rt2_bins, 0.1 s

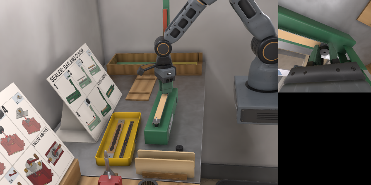R 468 74 950, -1 0 -100, 52 -85 -1, 25. Base. Camera 271 1387 1559, 21 -88 -42, -98 -20 -8

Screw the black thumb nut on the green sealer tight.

0 128 128 128 128 128 98 254 128 128 128
